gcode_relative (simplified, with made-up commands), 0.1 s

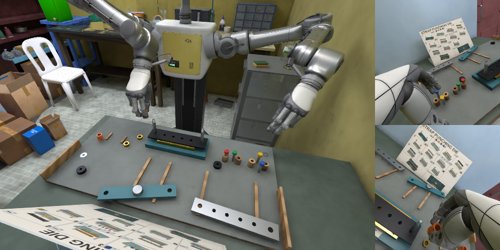R 607 10 146, 0 0 -100, 100 3 0, 13, tips 16 34 134, 25 62 135, 6 64 136, -11 47 60. L 550 460 152, 0 -34 -94, -99 16 -6, 65, tips 12 -10 134, 26 -91 136, 7 -91 135, -10 -43 71. Base. Camera 1085 298 517, -75 -20 -63, -27 96 2

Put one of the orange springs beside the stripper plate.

T1 G91 G1 X1.1 Y8.7 Z1.5 A0.2 B-0.2 C-0.2 S0.0
T1 M100 (middle) -0.2 -1.3 -1.3
T2 G91 G1 X0.0 Y0.0 Z0.0 A0.0 B0.0 C0.0 S65.2
